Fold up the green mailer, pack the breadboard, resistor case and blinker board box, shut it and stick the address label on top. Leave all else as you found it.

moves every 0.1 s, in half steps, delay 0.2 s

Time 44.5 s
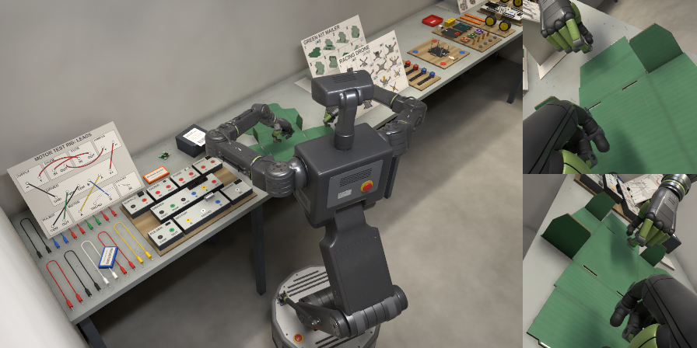C544 R572838668481598495409481463012t517528607i517566608m506544574r490540566l478539559e644786624 L514836642499600500415499447012t517472606i517434607m506456574r490459566l478461560e451775569

hold
R497496496
hold
hold
L498498499
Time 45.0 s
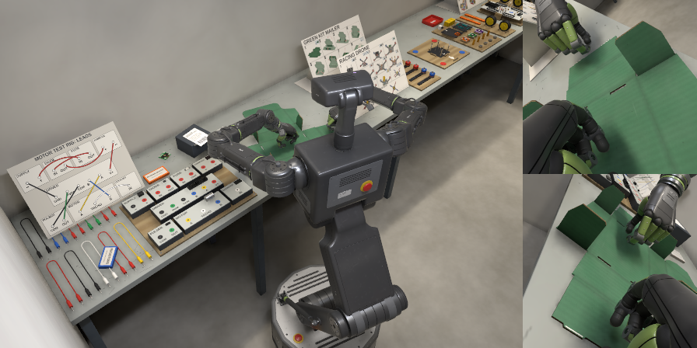C544 R575841668484598493409482463012t517528607i517566608m506544574r490540566l478539559e645787623 L517840641500600500415500447012t517472606i517434607m506456574r490459566l478461560e452778571

hold
hold
hold
R495510497501500498500 L499514497
R491522496502500496500 L496528498e505512503
R491522496503500493500 L497530496
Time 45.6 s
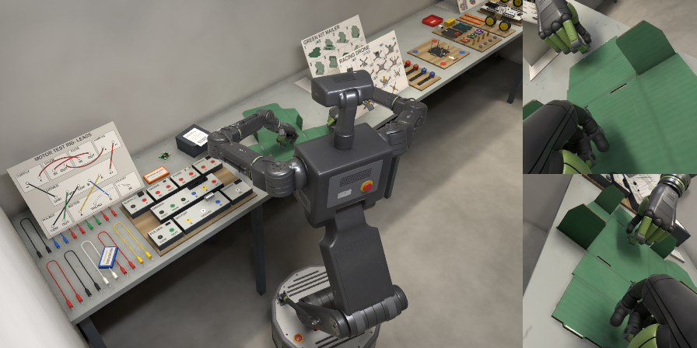C544 R575842668484598494409482463012t517528607i517566608m506544574r490540566l478539559e645787623 L517840641500600500415500447012t517472606i517434607m506456574r490459566l478461560e452778571

R494516495503500493500 L499522497
R492508494503500495500 L499520497
R488504492 L499524497t500500501i500500501
R487504494i500500499 L499530497i500500502
R489504495 L497534496t500499501i500500501
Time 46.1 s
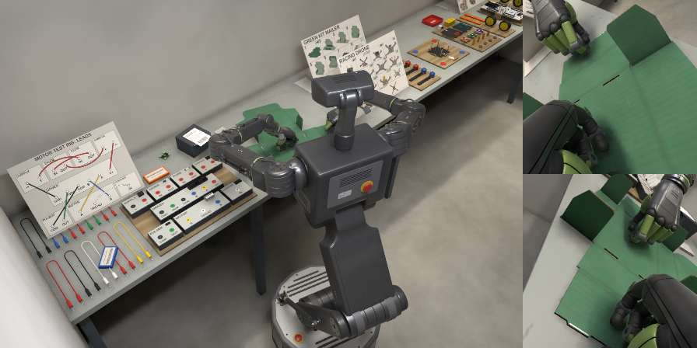C544 R573846667489599496408488463011t517528606i517566608m506544574r490540566l478539559e643788623 L517846642500600501415501447011t517472605i518434606m506456574r490459566l478461560e453781571

R493504497499500502500 Lt500497501i500502501m500500498r500500498l501500498
R493502497497500505500i500500501 L496534494t500495500i500504500m500500497r500500497
R495496497496498505500i500500501 Li500503501m500500497l501500497
R495490497496498505500t500501500 Lt501497502m500500497r500500497
R493480497497500507500 Lt501500503i500500503m500500497r500500497l500500498
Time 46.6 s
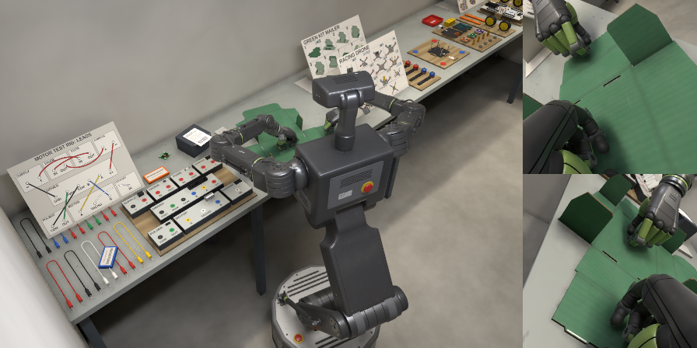C544 R572845667487599496408486463013t517527607i517566608m506544574r490540566l478539559e643789623 L518846642501600501415501447007t517468603i518438604m506456572r490459564l479460558e454782571

R493472497497500507500t500502499 Lt500502503i499499503m500500497l500500498
R489470495496500509500e504490500 Li499498503m500500497r500500497l500500498
R486468493496500509500 Lt500503503r499499499l500499498
R479466492497498512500t500504498 Lm500500501r499499500l500499500
R474466490496498514500 Lt500504504i499497504m500500502r500500502l500500501
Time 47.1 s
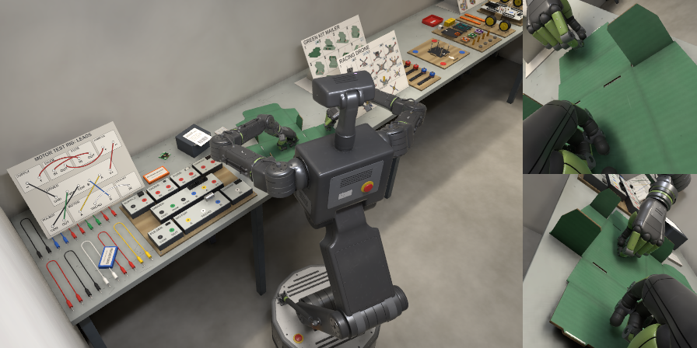C544 R571840667481598492409479464014t517526608i517566608m506544574r490540566l478539559e643788623 L518846642501600501415502447005t517467602i518438604m506456567r490459560l479460555e454782571

R472470489493500514500t500505498 Lm500500503r500500503l500501502
R475476488492500516500t500505498i500501500 Lm500500503l500501502
R494490495 Lr500500502
R516506503t499502499i499502500 Lm500500502r500500502l501500502
R531520510t499498500 Li499497504
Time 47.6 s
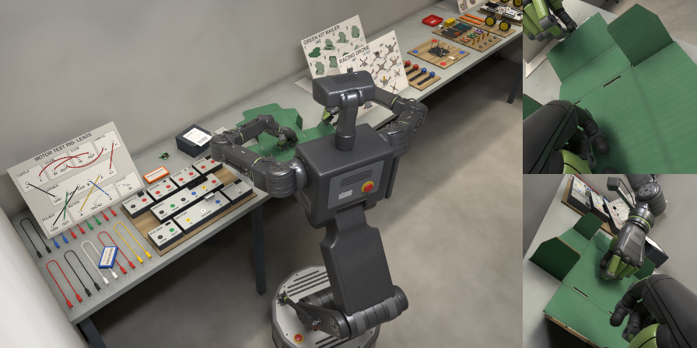C544 R567832665469594488413467465012t517528606i517566608m506544574r490540566l478539559e644788623 L518846642501600501415502447005t517467603i518438604m507457570r490459562l478461556e454782571

R532530511501500498500t499494501i499503500 Lm500500501
R521538508503500495500 Lm500500501
R505538503503500493500
R498522499
R498506499
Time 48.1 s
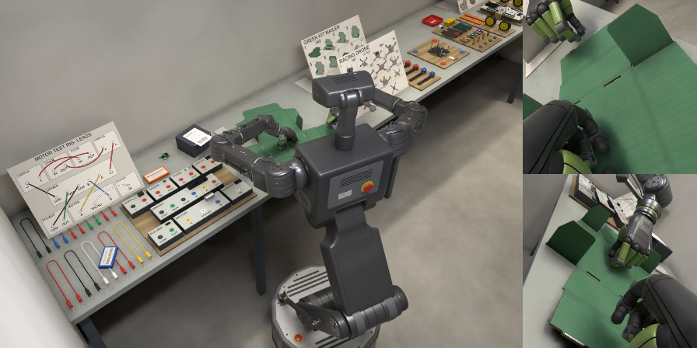C544 R573840667471595489412469464017t517525606i517570608m506544574r490540566l478539559e644790622 L518846642501600501415502447005t517467603i518438604m507457572r490459564l479461558e454782571

R498500499501500498500 Lr500501501
hold
Lm500500501
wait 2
R497498501
hold
R497498501
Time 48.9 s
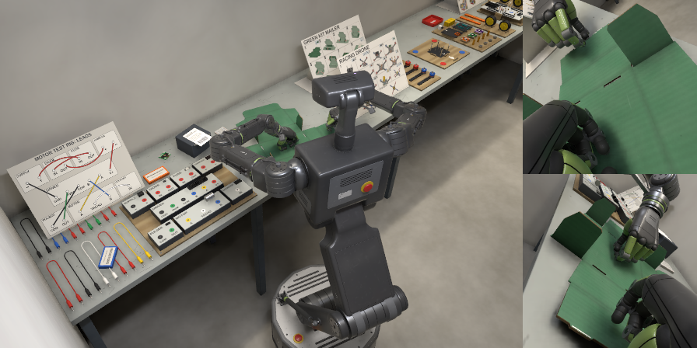C544 R573842667473596490411471464018t517524606i517570608m506544574r490540566l478539559e644791622 L518846642501600501415502447005t517467603i518438604m507457573r490460565l479461558e454782571

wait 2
R494510495502500492500 L491526491
R489520490504500486500i500499499e498492504 L491522491
R486516487t500503500i500496499m500500499 L493526492
R484504486499500502500t501503500m500499500 L493532492
R484496486495500511500t501504499i501496499m500500499
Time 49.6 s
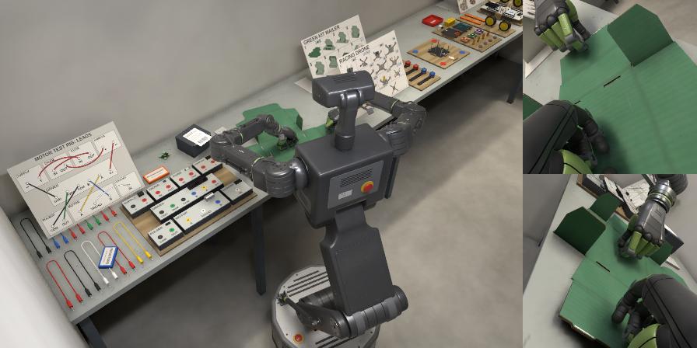C544 R572844666478597491410476463018t517524606i517570608m506544574r490540566l478539559e643790623 L518846642501600501415501447005t517467603i518438604m507457573r490460565l479461558e454782571

R487490490493500519500t501508498i501494498m500500497r500500497l501500497
R495486496491500524500t501511496i502491496m500500497
R503482504490500526500t501509497i501493497m500500497r500500497
R499478502492500523500t501506498i501495498m500500497r500500497l501501498
R492474498492500516500t500504499i500497499m500500497l501501498
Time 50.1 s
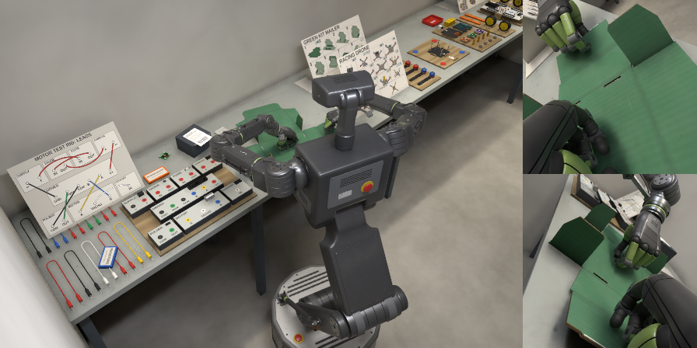C544 R569843663467593487413464465006t517531605i518562605m506544572r490540563l479539557e644792621 L518846642501600501415502447005t517467603i518438604m507457573r490460565l479461558e454782571

R490478498495500511500m500500497r500500497l500500498
R490482498497500507500t501507498i501494499m500500497r500500497l500500498
R491486496t501508497i501493499m500500497l500500498
R493490497t501509497i501493499m500500497r500501498l500501498
Rt501511496i501494499m500500497r500501498l500501498
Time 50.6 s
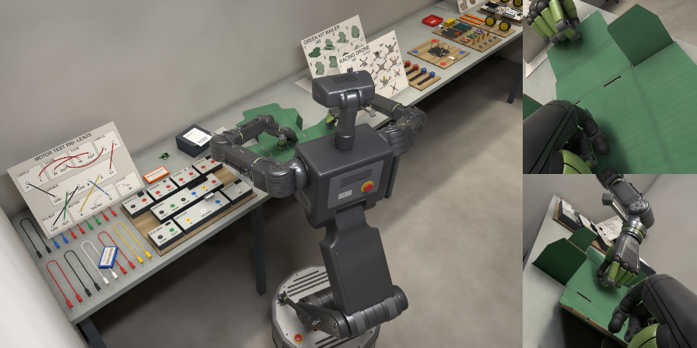C544 R568837663454587481420450467000t518537604i519556603m506544568r490540560l479540554e644794621 L518846642501600501415502447005t517467603i518438604m507457573r490460565l479461558e454782571

Ri501493498m500500497
R498498499t501512495i501493497m500501498r500501499l500501499 L498500499500500500500
Ri501491495
Rt502512494r499501499
Ri501490495r499501499 Lt500502501
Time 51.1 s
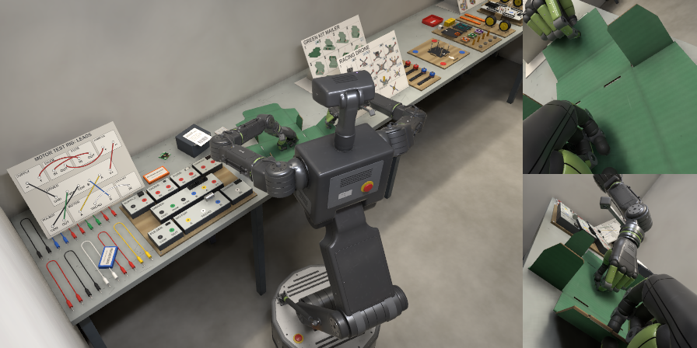C544 R567836663453586481420450467000t518538605i519554606m507545563r490541557l478541551e644794621 L518846642501600501415502447006t517468604i518438606m507457573r490460565l479461558e454782571

hold
hold
R499500497 L495520491497500501500
R499500497 L493534486496500503500
L492536485
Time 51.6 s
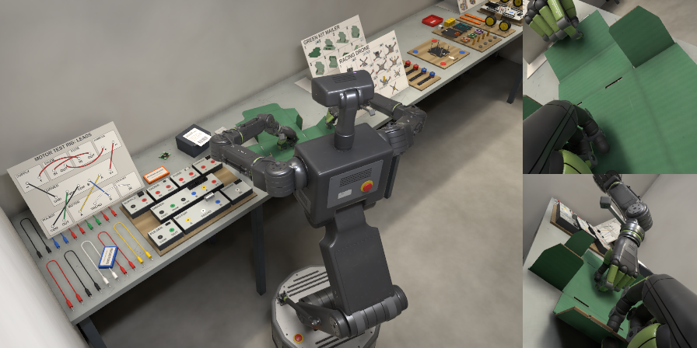C544 R567836663453586481420450468000t517539606i520554606m506545563r490542556l478542551e644794621 L518846643501600502415502447009t517470605i518437607m507457573r490460565l479461558e454782571

Lt501501502
Lt501499502i500502501m500500498r500499498l500500499
R499500497 Lt501497501i501504500m500500497r500500497l500500497
R497498496 Lt501497501m500500497
R487488494 Lm500500497r500500497
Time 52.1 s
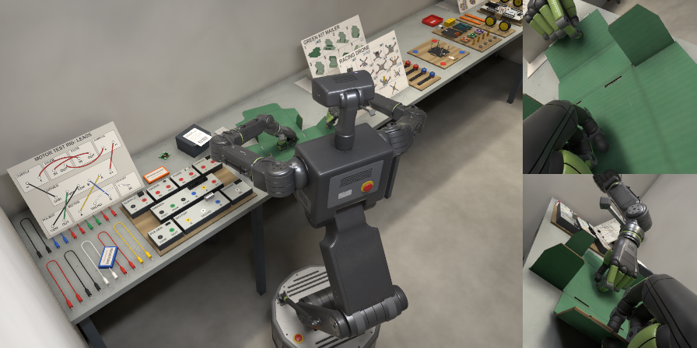C544 R567836663453586481420450467000t517539606i520554606m506545563r490542556l478542551e644794621 L518846643501600502416502446008t517469603i518435605m507457572r490460564l479461558e454782571

R480478491 Li500504502m500500497r500500497l501499498
R474474490 L494532488t501500502i500503502m500500497l501499498
R472480489 Lt501501503m500500497r500500497l500499498
R468486487 Li500501503m500500497r500499498l500499498
R467494485501498498500t502509495i501493495r500501500 Lt500503503i499500503m500499498l500500499
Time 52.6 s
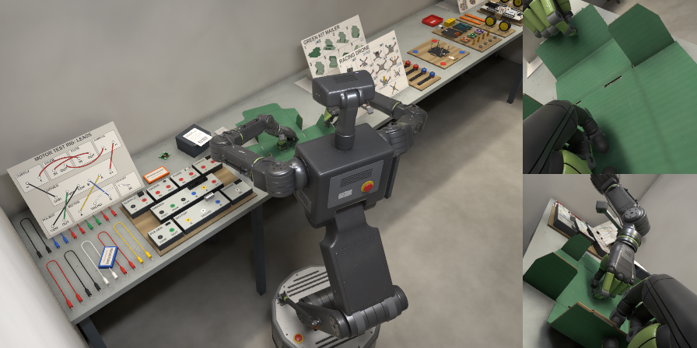C544 R564832661454587481420450467000t517539606i520553607m506546563r490542556l478542551e644793621 L518846643501600502416502446005t517467602i518437604m507457567r490460560l479460554e454783571

R469502485503498493500t500503498i500497498 Li499499503m500499501r499499501l500500501
R469508485506498487500t500499500i500501499r500499500 Lt500504503m500500503r500499502l500501502
R470514488509500482500t500498501i500502499r500499500 Li499498503m500500504r500500503l500501503
R472518489508500477500t501500501i501500499 Lm500500503r500500503
R467512486503500488500t500498501i500501499 Lt500504504m500500503r500501503l501500502
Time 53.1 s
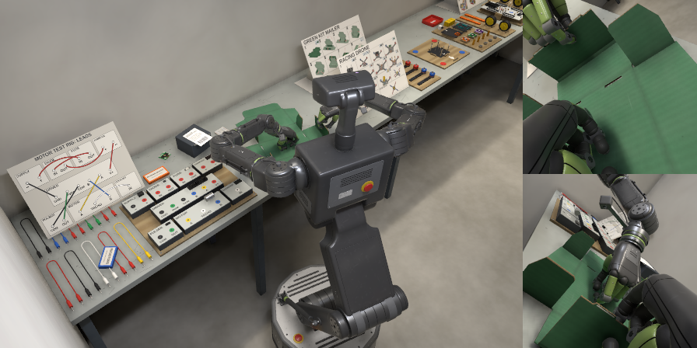C544 R558832659460590484417457465000t517536605i519556608m507546563r490542556l478542551e643792622 L518846643501600502416502446006t517467602i518437604m507456567r490459560l478460554e454783571

R460506486499500502500t500494501i500505499m500500501r500500501l500500501e487504505 Lt500503503i499499503
R460506486496500514500t500491502i499508498m500499505r500499504l500499501e486514502 Lt500502503i499500503m499500500r499500500
R464508487493500519500t500491503i499506497m500498507r500499503l501498505 Li500500503m500500498r500499498l500500499
R468514487492500516500t500491503i499505497m500498508r500499506l500499503 Lm500500497l500500498
R476518489i499502500m500500505r500500505l501498504 Lt500503503
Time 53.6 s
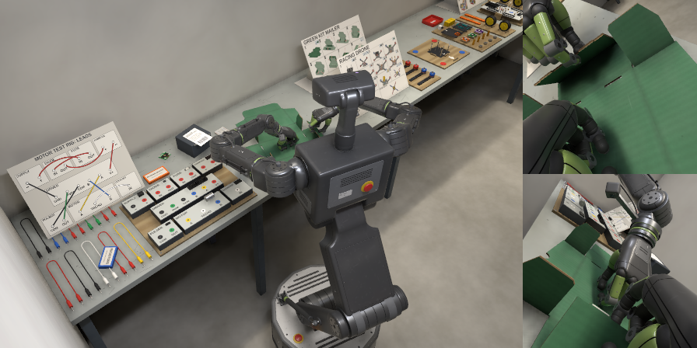C544 R549835656462591485416459465010t517530605i518565608m507545566r490541559l478541552e640792624 L518846643501600502416502446005t517467602i518437604m506456570r490459563l479460556e454783571

R482518491498500504500i500500501m500500504r500500504l501498503 Li499499503
R486516493i500498501r500501503l501499503 Lt500504503m500500501l500500501
R493512497t500501500r500500502 Lt500504504m500500502r500500501
R496502498t500502500 Lm500500503r500501502l500500502
R502488501t500503500m500500501r500500501l500500501
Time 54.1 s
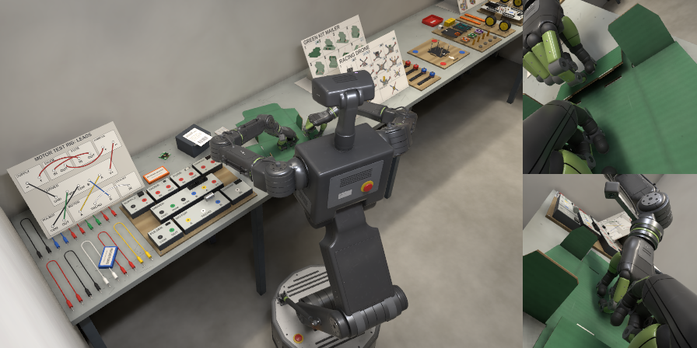C544 R544839653457588482418453466017t517523607i517566608m507544573r490540565l479538558e636797623 L518846643501600502416502446006t517467602i518437604m506456568r490459561l479460555e454783571

R507478503 Lt500503503m500500501
R507482503t500503500 Lm500500499r500500499l501500500
hold
hold
Rt500502500
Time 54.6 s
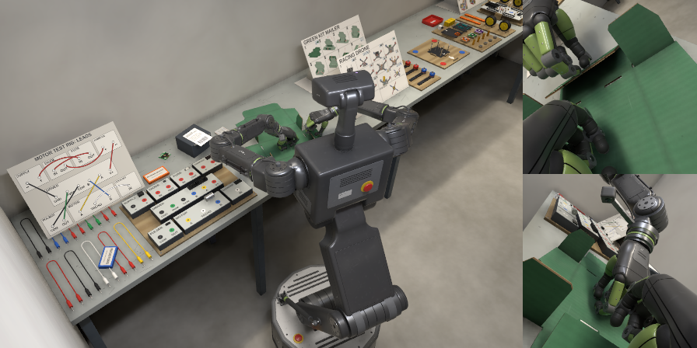C544 R546836654457588482418453466013t517526607i517566608m507543574r490540566l479538559e637796623 L518846643501600502416502446005t517467602i518437604m506456570r490460562l479460556e454783571

R500496500501500498500 L491526487
R508472506503500493500 L480492482
R515448511506500487500 L465454477l500500499e471466482
R508442502509502482500e512452512 L453420478i500501501e462452473
R499454488509504476500t500499499 L444412473t500503501i500499501m500500505r500500502l500500502e459454465
R481472480508508473500 L436434472502504496500l500500503
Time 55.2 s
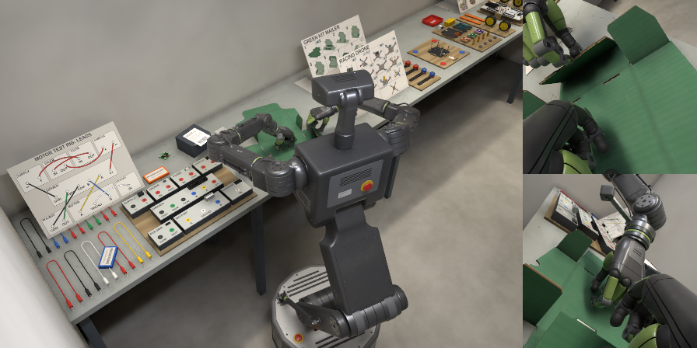C544 R548831656461591484416458465011t517528607i517566608m507543574r490540566l479538559e639793624 L514843641500600500415500447009t517469605i518435607m506456569r490459562l479460556e451779569

R480490486t500500499 L454468480
R489498495503502495500t500501500 L481492493499502497500r500500502
L500500500l500501501
Lr500500502
hold
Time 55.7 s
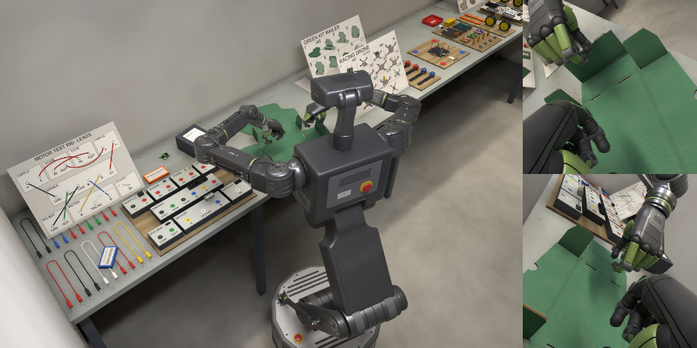C544 R545825654476597491409474467011t517528606i517566608m507543574r490540566l479538559e639785627 L502829635502600501414502448012t517472606i518434608m506456574r491460564l479460558e442774560

hold
R483498490503504493500 L468494487503504495500
R467500482505508485500 L438492477504508491500
R457498478505510480500 L423492470507508490500
R457500479506510478500 L423492470508510488500
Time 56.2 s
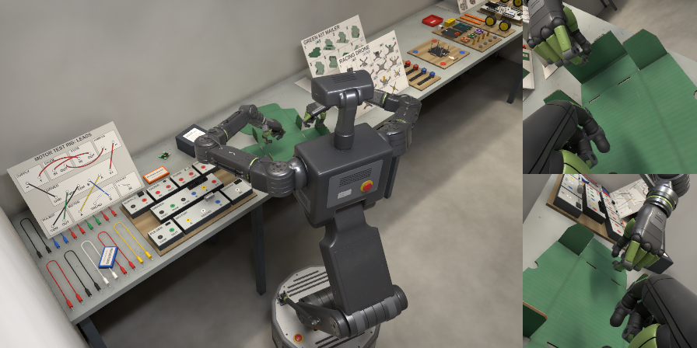C544 R545825654478597492408476468011t517529606i517566608m507543574r490540566l479538559e638784627 L501829635504600501414504450012t517472606i518434608m506456574r491460566l479461559e441775559

R453506478508510479500 L415498469506512487500e477518451
R450516474507510481500 L407506467506512487500e480518453
R447530473505508485500 L409522468504510491500e487520463
R446542474504506491500 L414540471503508495500e493520477
R447556477 L423558475500506500500e500524487
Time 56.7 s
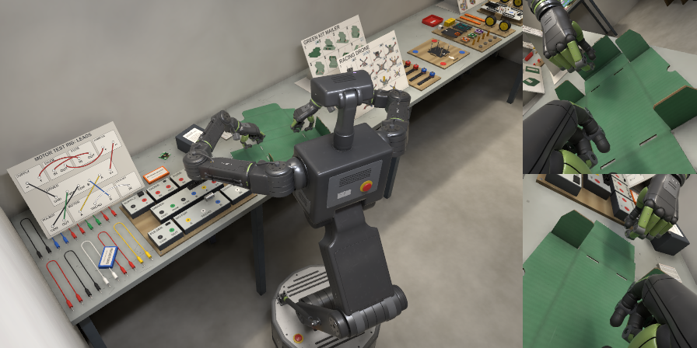C544 R533828648496600499403496476011t517529606i517566608m507543574r490540566l479538559e628780632 L478828627515599507410517459012t517472606i518434608m506456574r491460566l479461559e433780544

R452558480 L436564476498502504500
R472536485500500500500 L463542485
L489512495
hold
R504498500
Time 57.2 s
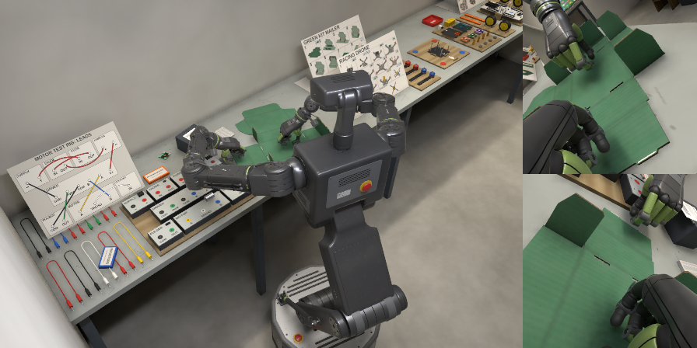C544 R520841643501600500402501479011t517529606i517566608m507543574r490540566l479538559e615785633 L460842621517598507409519463012t517472606i518434608m506456574r491460566l479461559e433785539

L503498499499500502500
hold
R503498499
hold
hold
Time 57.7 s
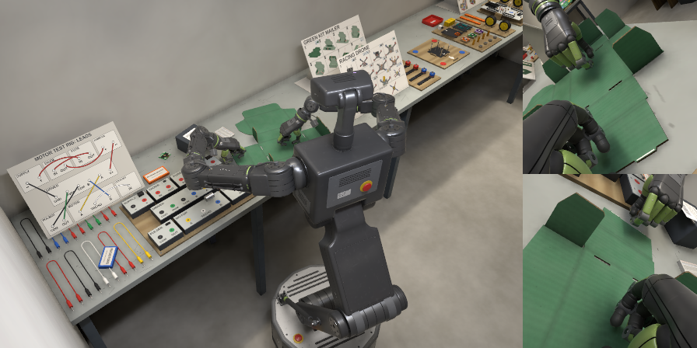C544 R520841643500600500402500479011t517529606i517566608m507543574r490540566l479538559e615785633 L460842621516598506409518463012t517472606i518434608m506456574r491460566l479461559e433785539

R504498497
hold
hold
R501510498 L504506500499500502500
R500522496 L506514501498502504500
R502526496 L508516502499502506500
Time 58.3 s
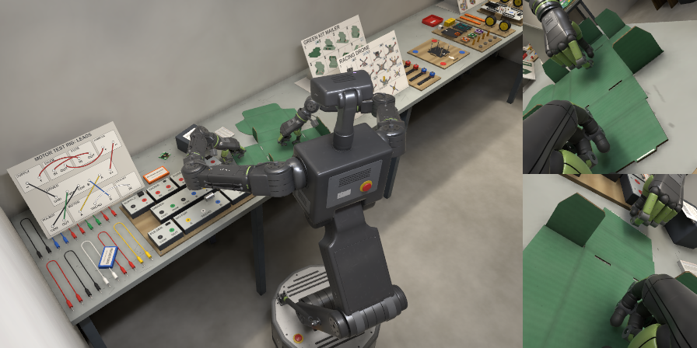C544 R520841643500600500402500479011t517529606i517566608m507543574r490540566l479538559e616785633 L460842621516598506409518463012t517472606i518434608m506456574r491460566l479461559e433785539

R503524499 L508514502498500508500
R503522499 L511508501
R504524497e494506499 L513500502
R504530497t500500501 L512500503
R504534497i499501503 L508500506
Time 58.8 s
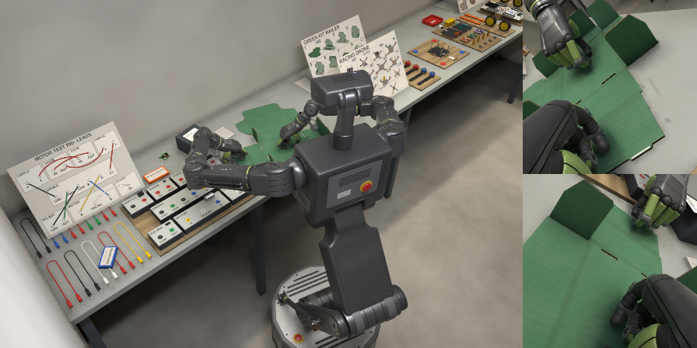C544 R520846642500600500402500479010t517528605i518565606m507543574r490540566l479538559e615788633 L461845622512599505408513463012t517472606i518434608m506456574r491460566l479461559e434786541

R505534498t500499502i499502503 L505500504
Rt501501501i500500501m500500499r500500499l500501500 L503498504502500496500
Rt501504501i500498501m500500497r500500497l501501498 L501492503
L501486503501500494500t500499500
Rm500500497r500500497l501501497 L503478504503500493500
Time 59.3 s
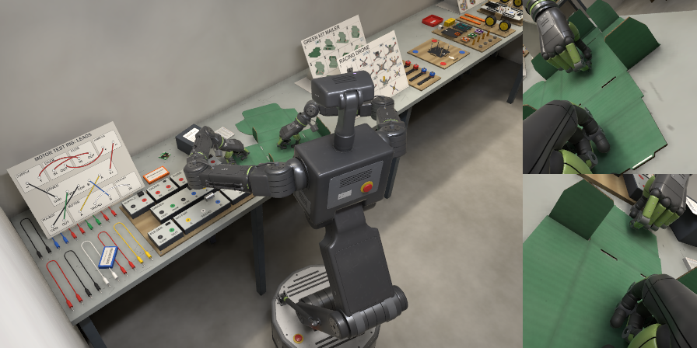C544 R519846642499600501402499479009t517530604i518563605m507543574r490540566l479539559e615787633 L463845622512599505408514463013t517473606i518434608m506456574r491460566l479461559e434787542

Rm500500497r500500497 L505474503503500493500
Rt500500502i499500502m500500497l500500498 L509470504503500493500t500498500
Rt500498503i499501503m500500497r500500497l500500498 L513468506502500490500
Ri499502503m500500497r500501498 L518468509503500488500
Rt500497503m500500499r500501499 L523468508504502486500t499497498
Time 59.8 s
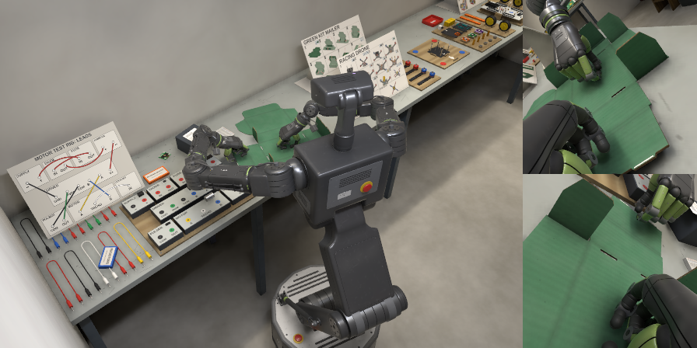C544 R519846642499600501402499479005t517533603i518562604m507544569r490540562l479540556e615788633 L463840622518598508409520463013t518473607i518434608m506456574r491460566l479461559e433786540

Rm500500501r500501501l500500501 L526470510507502486500t499496498e499496502
Rt500497503i499503504m500500503r500500502l500500502 L524476509507500486500t499496498i500499500
Rm500500503r500500503l500500503 L506490501502500490500t499496498
Rm500500503 L483506490t499501500i499497500
Rr500500502 L469520485t500503501
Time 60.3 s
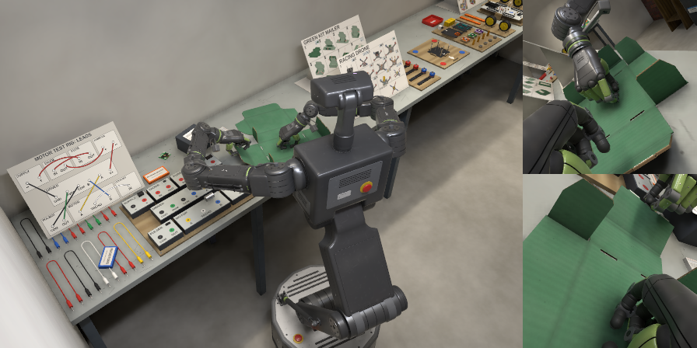C544 R519846642498600501402499479005t517533603i518562604m507543568r490541561l479540555e615788633 L468832624530595513412533465012t517472606i518434608m506456574r491460566l479461559e433785540

Rt500496504m500500502l500499501 L469532485498500504500t500506501i499497500
Rr500499501 L482538491497500507500
L495536497498500508500
L502524501
Rr500500501l501500501 L502508501499500502500
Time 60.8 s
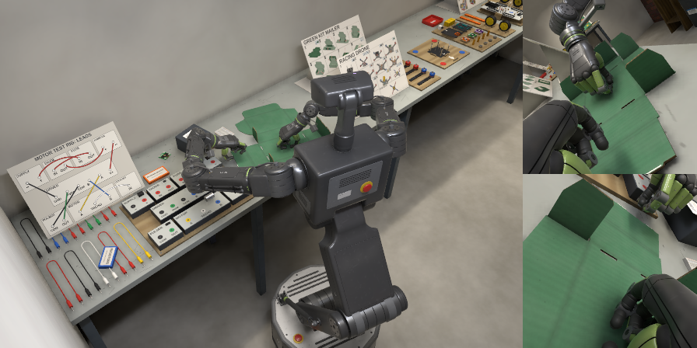C544 R519846642498600501402499479005t517533603i518562604m507543572r490541564l478539558e615788633 L462838621529595512412532464017t517475606i517430608m506456574r491460566l479461559e433788538

Rm500500501
hold
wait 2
L503498504
hold
hold
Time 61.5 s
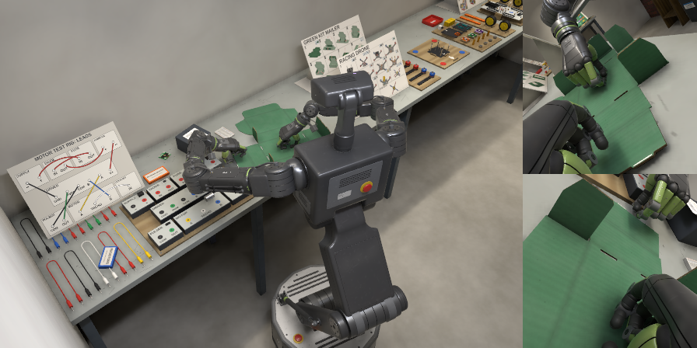C544 R519846642498600501402499479005t517533603i518562604m507543573r490540565l479539559e614788633 L462841621527595511411530464018t517476606i517430608m506456574r491460566l479461559e433789538

L502500501
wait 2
R510526498 L497500501493500514500t500499499i500502499
R508524497 L495502502490500526500t500494499i501506498m500500498r499500499l500500499
R508528497 L496504503492500521500t500498499i500502499m499500500r499500500l501500500
R510532498 L502508501t501494498i501505498m500500498r500500498l500500499
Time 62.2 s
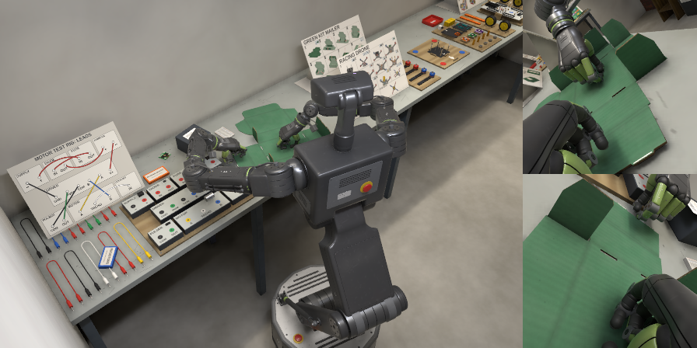C544 R519846642499600501402499479005t517532603i518562604m507543573r490540565l479539559e614788633 L461841621521597508410522464017t517476606i517431608m506456574r491460566l479461559e433788539

R510534498 L505506503t500501500i500501500m500500501r500500501l500500501
L507502503t500496499i501505499m500500499r500500499l500500499
L509500504t500501501i500500501m500500501r500500501l500500501
L511500505t501495499i501505499m500500498r500500498l501500499
L509500504t500501502i499498502m500500501r500500501l501500501
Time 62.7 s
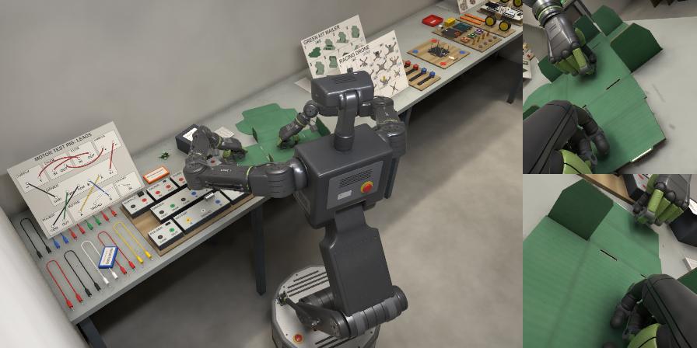C544 R519846642498600501402499479005t517532603i518561604m507543573r490540565l479539559e614788633 L461843622515599506408516463010t517471605i518437606m506457573r490460565l478461559e434787541

L507498503t500501501
L507492503502500496500m500500502l500500501e498492504
L509482504503500493500i500498500
L508474506503500493500
L509472504502500490500
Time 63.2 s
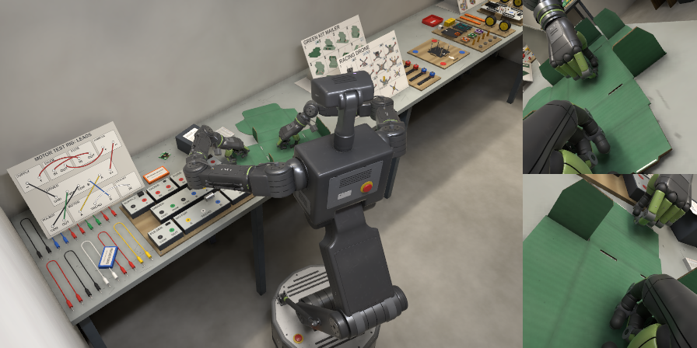C544 R519846642498600501402499479005t517532603i518561604m507543573r490540565l479539559e614788633 L464842623516598507409518463011t517471606i517435608m506457574r490460566l479461560e434786541

L513472506503500488500
L516472508506500487500
L518472509507500486500
L516476508505500485500t500501500i500499500
L498488499
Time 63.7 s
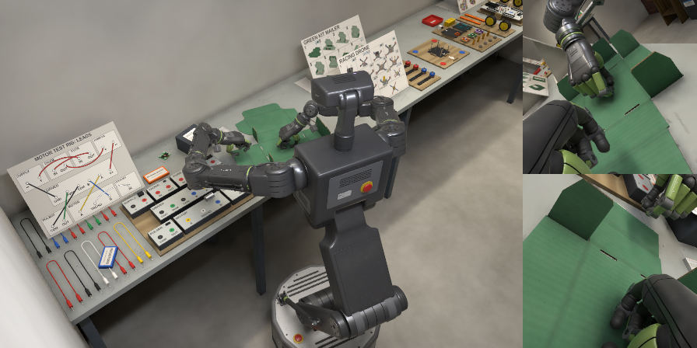C544 R519846642498600501402499479005t517532603i518561604m507543573r490540565l479539559e614788633 L467834624526596511411529464011t517471606i518434608m506457574r490460566l479461560e433786541

L477502487t500503500i500497500
L467518485
L468532487498500504500t499504500i499497500
L481540493497500507500
L495540497497500507500
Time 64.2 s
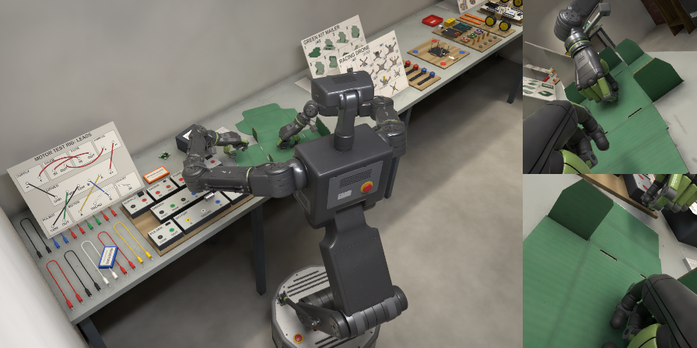C544 R519846642498600501402499479005t517532603i518561604m507543573r490540565l479539559e614788633 L464834622531594513413534465015t517474606i518431608m506457574r490460566l479461560e433787538

L500524500
L501506503499500502500
hold
hold
R510528498 L497504501495500515500t501495500i501504500e496480509
